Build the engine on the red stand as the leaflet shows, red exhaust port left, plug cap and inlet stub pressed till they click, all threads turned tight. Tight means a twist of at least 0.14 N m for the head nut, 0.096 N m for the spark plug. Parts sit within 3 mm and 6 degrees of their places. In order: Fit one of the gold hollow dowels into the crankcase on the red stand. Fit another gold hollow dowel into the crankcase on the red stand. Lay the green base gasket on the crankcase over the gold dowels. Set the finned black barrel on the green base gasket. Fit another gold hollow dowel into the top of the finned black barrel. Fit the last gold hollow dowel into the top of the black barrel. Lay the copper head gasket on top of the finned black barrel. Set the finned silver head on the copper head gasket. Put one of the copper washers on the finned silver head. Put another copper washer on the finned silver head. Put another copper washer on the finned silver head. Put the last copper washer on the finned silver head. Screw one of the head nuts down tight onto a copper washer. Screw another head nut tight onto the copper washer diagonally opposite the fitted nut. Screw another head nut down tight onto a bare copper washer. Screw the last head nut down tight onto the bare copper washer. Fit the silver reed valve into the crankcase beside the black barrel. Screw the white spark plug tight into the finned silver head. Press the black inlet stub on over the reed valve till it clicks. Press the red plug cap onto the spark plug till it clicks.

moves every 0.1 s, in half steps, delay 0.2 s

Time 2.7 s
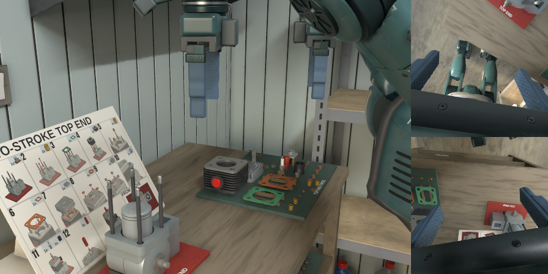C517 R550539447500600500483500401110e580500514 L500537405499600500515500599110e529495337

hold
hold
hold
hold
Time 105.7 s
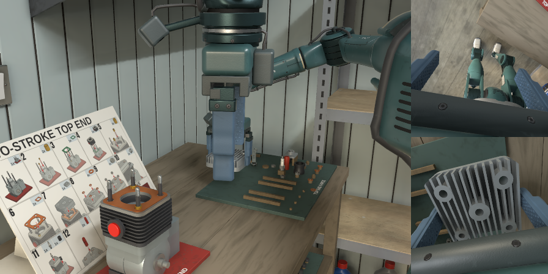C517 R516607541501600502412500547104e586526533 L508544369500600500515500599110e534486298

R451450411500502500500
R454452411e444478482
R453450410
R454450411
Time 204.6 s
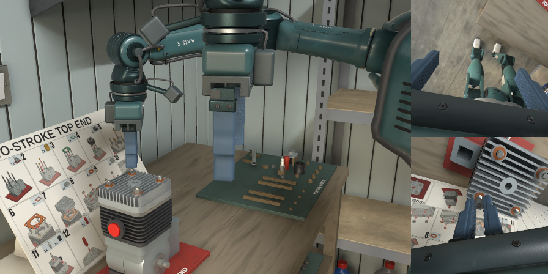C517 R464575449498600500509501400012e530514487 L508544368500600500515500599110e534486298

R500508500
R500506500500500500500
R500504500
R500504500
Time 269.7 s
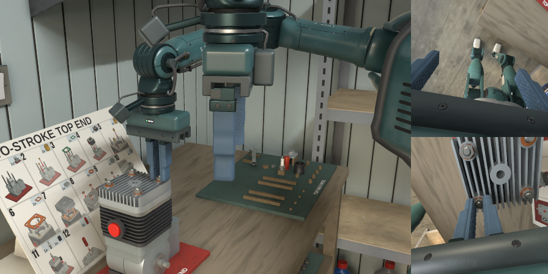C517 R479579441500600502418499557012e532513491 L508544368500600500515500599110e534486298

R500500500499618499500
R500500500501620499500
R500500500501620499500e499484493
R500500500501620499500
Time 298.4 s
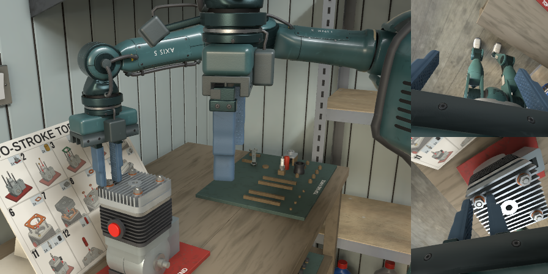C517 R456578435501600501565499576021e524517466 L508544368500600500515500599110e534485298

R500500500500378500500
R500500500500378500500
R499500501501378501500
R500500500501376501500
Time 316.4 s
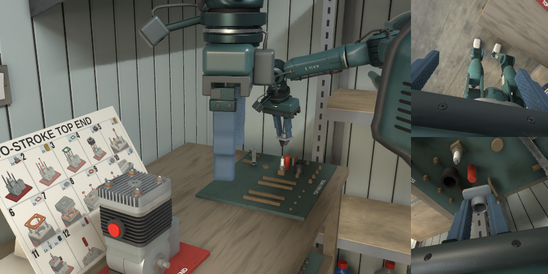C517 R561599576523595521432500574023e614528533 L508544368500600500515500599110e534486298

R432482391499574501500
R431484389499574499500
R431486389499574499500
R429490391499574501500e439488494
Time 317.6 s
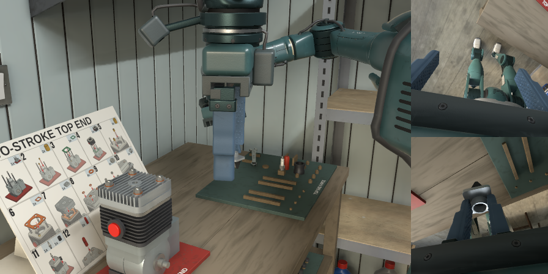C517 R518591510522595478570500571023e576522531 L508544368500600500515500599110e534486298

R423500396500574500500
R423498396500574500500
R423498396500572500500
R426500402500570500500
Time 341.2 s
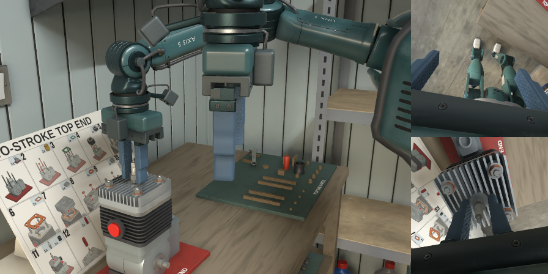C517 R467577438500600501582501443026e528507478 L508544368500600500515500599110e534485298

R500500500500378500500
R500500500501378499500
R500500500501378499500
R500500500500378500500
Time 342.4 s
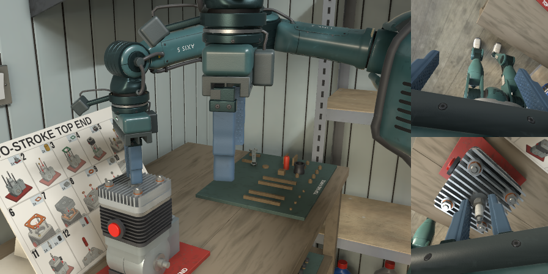C517 R467577438500600502453498588026e527514481 L508544368500600500515500599110e534486298

R500500500501378499500
R500500500500378500500
R500500500500378500500
R500500500500378500500
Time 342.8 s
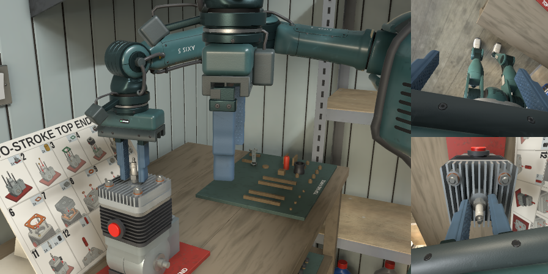C517 R467577438499600503402499519026e527515481 L508544368500600500515500599110e534486298

R500500500501378499500
R500500500501378499500
R499500499500380497500
R500500500499392499500
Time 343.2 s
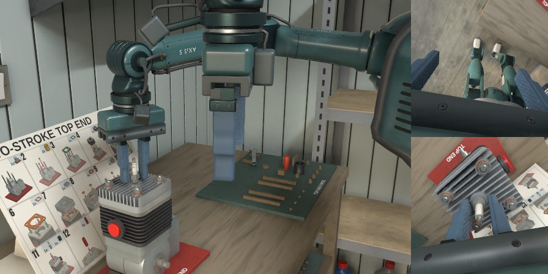C517 R467578438499600503424501435026e527517482 L508544368500600500515500599110e534486298

R500500500500410500474
R500500500500446500500
hold
hold
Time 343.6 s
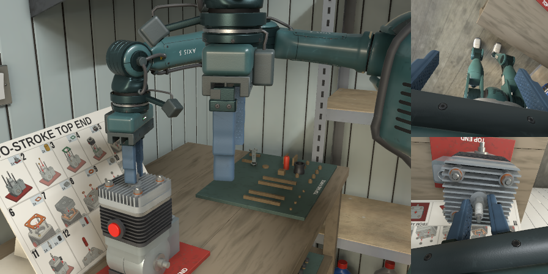C517 R467577438499600501481501402023e527519483 L508544368500600500515500599110e534486298

hold
hold
R500502500500548500500e500488497
R500502500500596500500
R500502500500616500500
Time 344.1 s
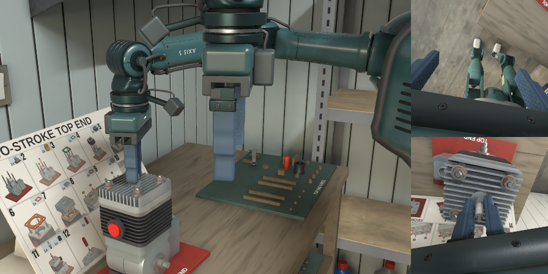C517 R467577438499600501489501401015e527519482 L508544369500600500515500599110e534486298

R500502497500616500500
R500502497500618500500
R500502497499618501500
R500502497500618503500
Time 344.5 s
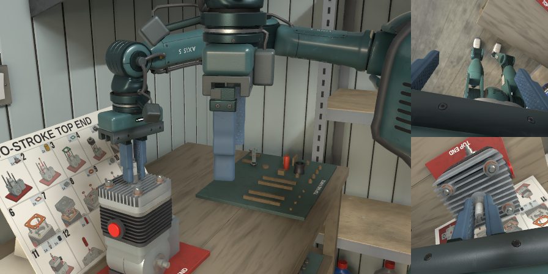C517 R467577438499600502423501436015e527517482 L508544369500600500515500599110e534486298

R499502499501618501500
R499502499499618501500
R499502499499618501500
R499502499499618501500
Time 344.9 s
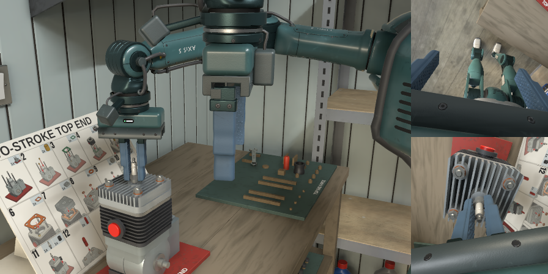C517 R467577438500600503401499517015e527516481 L508544369499600500515500599110e534486298

R497502497501618501500
R497502497501618501500
R499502499500618503500e500486497
R499502499500618503500
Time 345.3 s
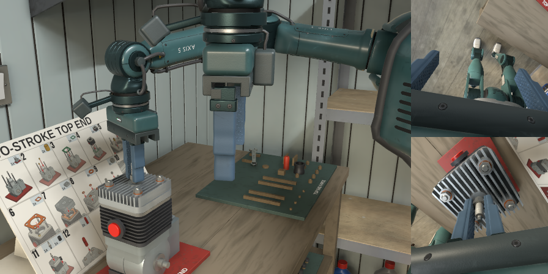C517 R468577438500600502439498580015e527515481 L508544368499600500515500599110e534486298

R497502500500618503500
R497502500500618500500
R497502500500618500500
R497502500501618501500
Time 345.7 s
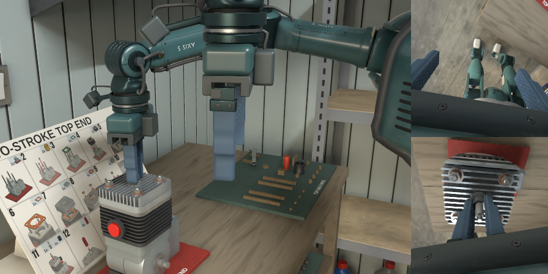C517 R468577438501600502521498598015e527513480 L508544368499600500515500599110e534486298

R497502500501618501500
R499502501501618501500
R499502501501618501500
R499502501501618501500e503482494
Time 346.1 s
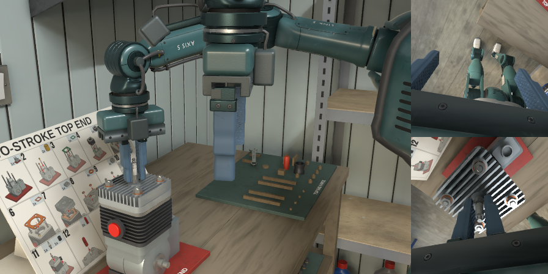C517 R467577438501600501588499548015e527511480 L508544368500600500515500599110e534486298

R499502501501612501500
R500502500500578500500
R500502500500540500511
R500502500500514500500
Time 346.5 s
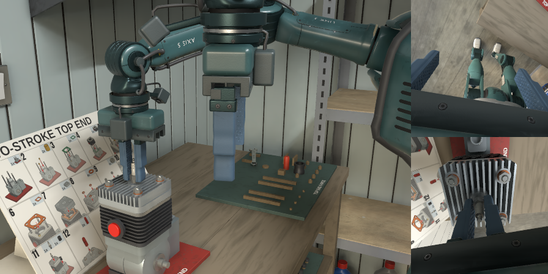C517 R467577438500600501594500465015e528508479 L508544368500600500515500599110e534486298

hold
R500500500
hold
hold
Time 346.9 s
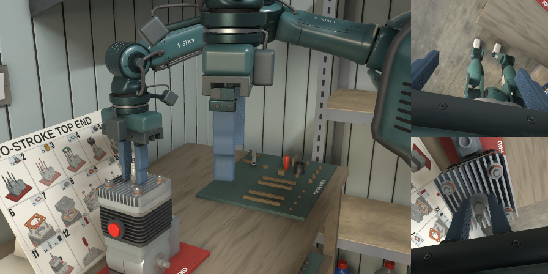C517 R467578438500600501580501440026e528508478 L508544368500600500515500599110e534486298

R500500500500452500500
R500500500500402500500
R500500500500380500500
R500500500500378500500
R500500500500378500500
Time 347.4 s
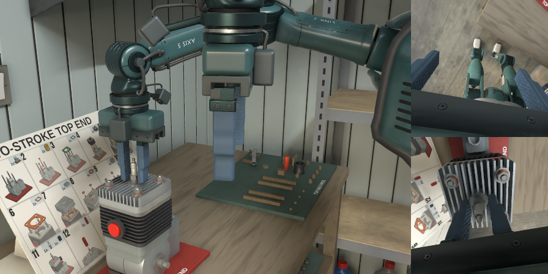C517 R467578438500600501596500471026e528509479 L508544368500600500515500599110e534486298

R501500501501378499500
R499500501500378500500
R500500500500378500500
R500500500500378500500
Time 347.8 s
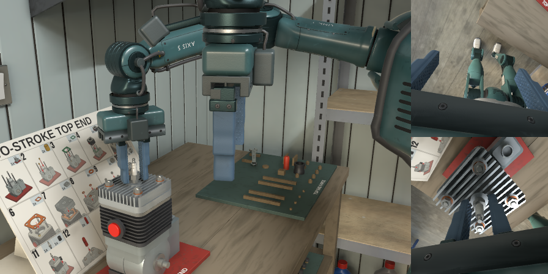C517 R467578438500600501589499547026e527512480 L508544368500600500515500599110e534486298

R500500500501376499500
R499500501501376499500e499504499
R500500500500378500500
R500500500500378500500
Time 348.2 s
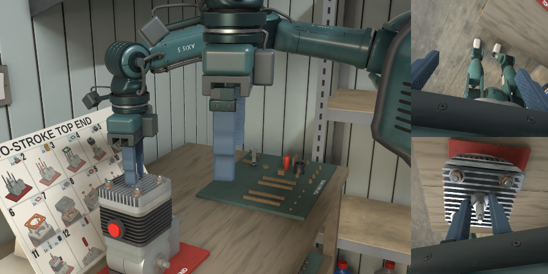C517 R467578438500600502508498600026e527514481 L508544368500600500515500599110e534486298

R500500500501378499500
R499500499501378499500
R499500499499378499500
R500500500499378499500
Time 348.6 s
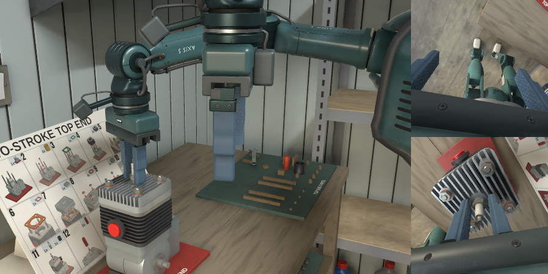C517 R467578438500600503427498568026e527515481 L508544369500600500515500599110e534485298

R500500500500378500500
R500500500501378499500
R500500500501378499500e501500501
R500500500500378500500
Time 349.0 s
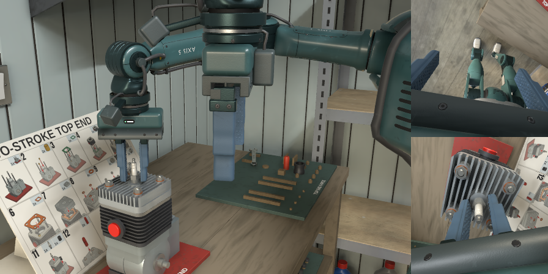C517 R467578438499600502401499486026e527517482 L508544368500600500515500599110e534485298

R500500500500380500500
R500500500500392500500
R500500500501410499474
R500500500501446499500
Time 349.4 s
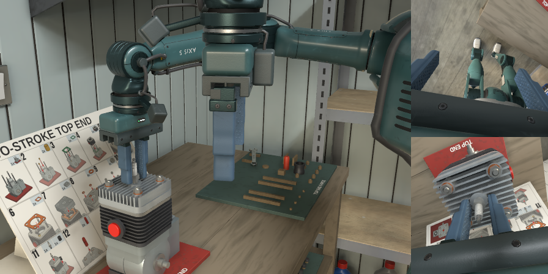C517 R467578438499600502439501421026e527518482 L508544368500600500515500599110e534485298

R500500500500480500500
hold
hold
hold
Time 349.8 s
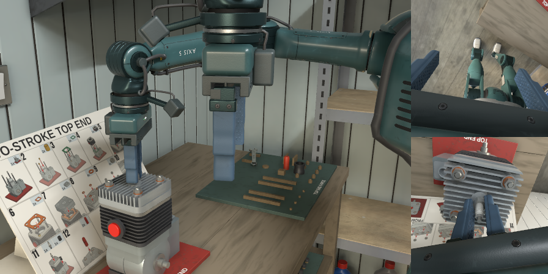C517 R467578438499600502489502401015e527519482 L508544368500600500515500599110e534485298

R500500500500548500500
R500500500500596500500
R500500500499616501500
R499500499499618501500e501492499
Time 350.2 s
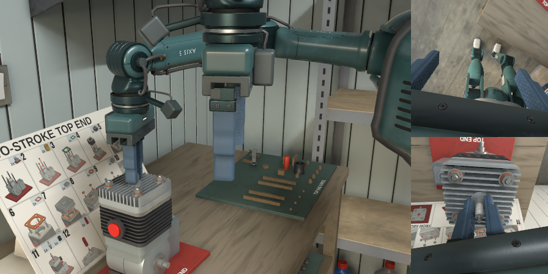C517 R467578438499600502466502406015e527518482 L508544368500600500515500599110e534485298

R499500499499618501500
R499500499499618501500
R499500499499618501500
R499500499500618503500
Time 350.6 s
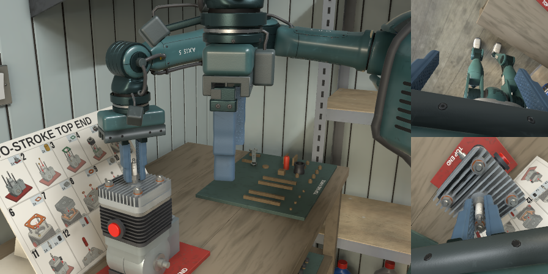C517 R467578438499600503407500464015e527517482 L508544368500600500515500599110e534486298

R499500499500618503500e500490497
R499500499500616503500
R499500499500616503500
R499500499500618503500
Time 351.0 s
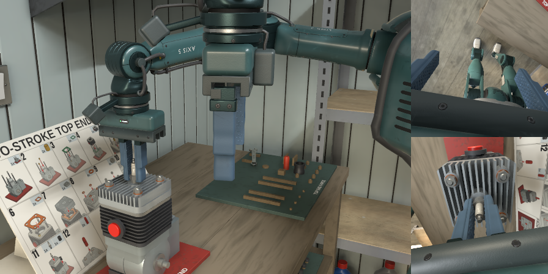C517 R467578438500600503412499548015e527516481 L508544369500600500515500599110e534486298

R499502499500618500500
R499502499500618500500
R499502499501618501500e502486496
R497502500501618501500
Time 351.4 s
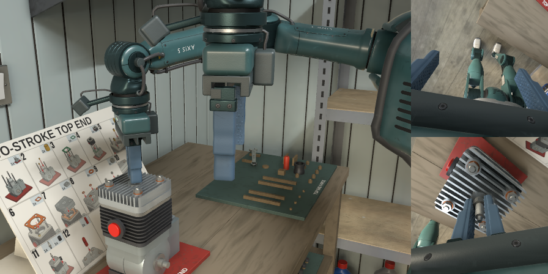C517 R468578438501600502478498598015e527515481 L508544368499600500515500599110e534486298

R497502500501618501500
R497502500501618501500
R497502500501618501500
R499502501501618501500
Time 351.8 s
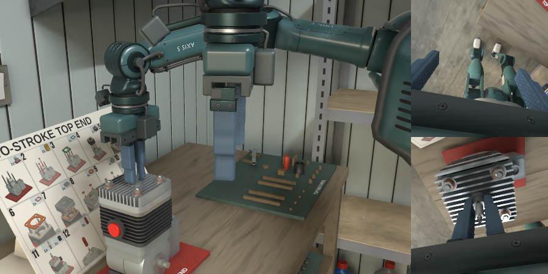C517 R468578438501600501560498580015e527513480 L508544368499600500515500599110e534485298

R499502501501618501500
R499502501501618501500
R499502501501618501500
R500502500500612500500e503482494
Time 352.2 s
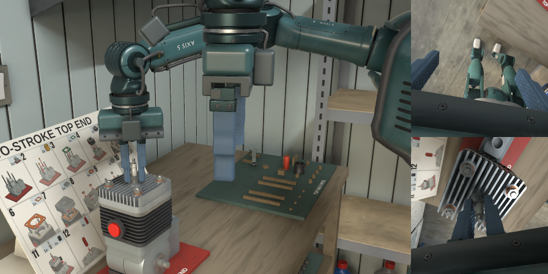C517 R467578438501600501599499517015e527511480 L508544368500600500515500599110e534486298

R500502500500578500500
R500502500501540501511
hold
R500500500500504500500
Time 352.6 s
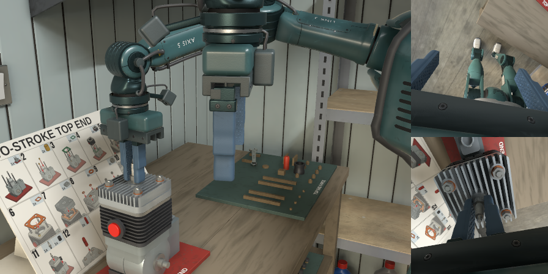C517 R467578438500600501584501445015e528508479 L508544368500600500515500599110e534485298

hold
hold
hold
R500500500500450500500
R500500500500400500500
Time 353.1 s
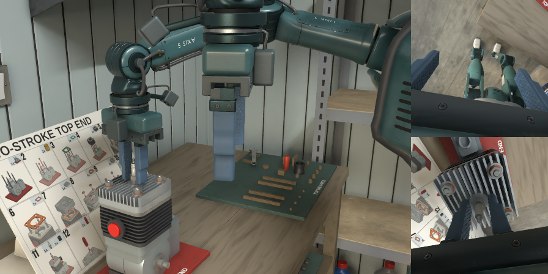C517 R467578438500600501580501440026e528508479 L508544368500600500515500599110e534485298

R500500500500378500500
R500500500500378500500
R500500500500378500500
R499500501501378499500
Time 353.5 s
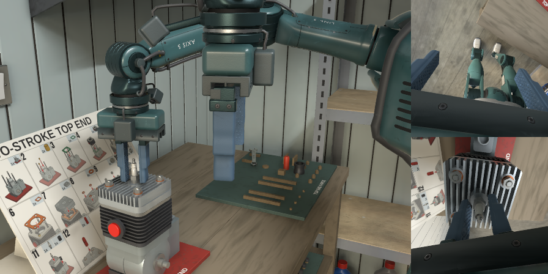C517 R467578438500600501600500493026e528510479 L508544368500600500515500599110e534485298

R499500501501378499500
R500500500500378500500
R501500501500378500500
R500500500500378500500
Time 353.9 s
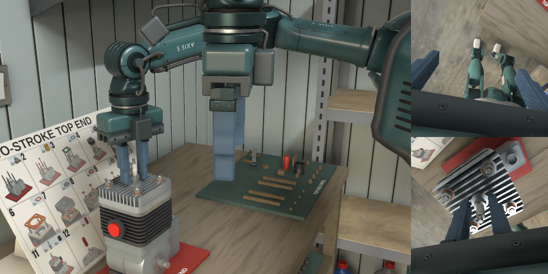C517 R467578438501600502568498573026e527513480 L508544368500600500515500599110e534485298

R500500500501378499500
R500500500501378499500
R500500500499378499500e500500500
R500500500499378499500
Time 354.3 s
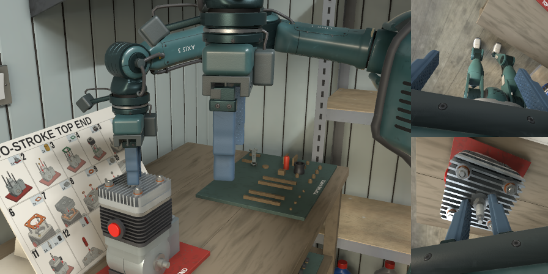C517 R467578438500600503486498599026e527515481 L508544368500600500515500599110e534485298

R497498500500378500500
R500500500500376500500
R500500500500376500500
R500500500501378499500
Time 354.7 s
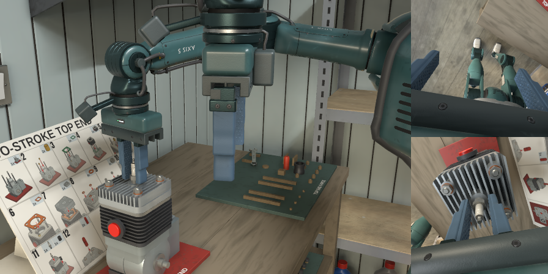C517 R467578438500600502420498560026e527515481 L508544368500600500515500599110e534486298

R500500500501378499500
R500500500500378500500
R500500500500378500500
R500500500501380499500
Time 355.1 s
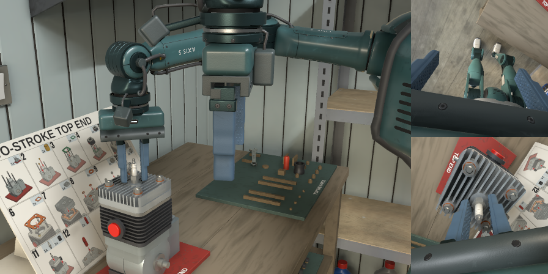C517 R467578438499600503407500464026e527517482 L508544368500600500515500599110e534486298

R500500500501392499500
R499500499500412500474
R500500500500448500500
R500500500500480500500
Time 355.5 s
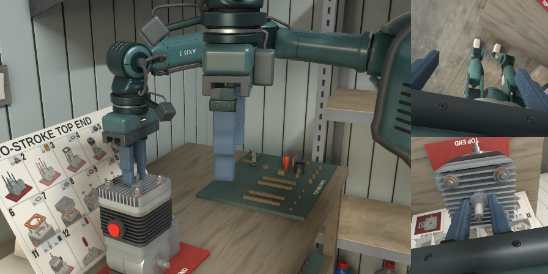C517 R467578438499600502466501406026e527519482 L508544368500600500515500599110e534486298

hold
hold
hold
hold
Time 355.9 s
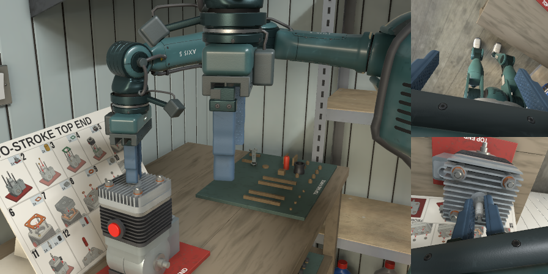C517 R467578438499600502489501401015e527519483 L508544369500600500515500599110e534486298

R500502500500546500500e500488497
R500502500500592500500
R501502499500612500500
R501502499499612501500
R500502497499612501500
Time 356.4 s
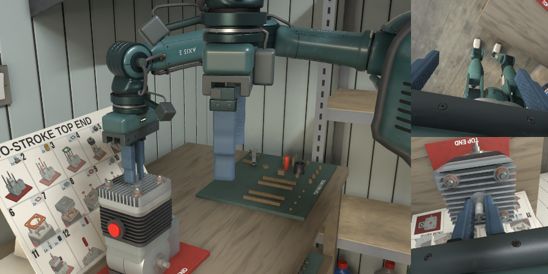C517 R467578438499600502448501414015e527517482 L508544368499600500515500599110e534486298

R500502497499614501500
R500502497499614501500
R500502497499614501500
R499502499499612501500
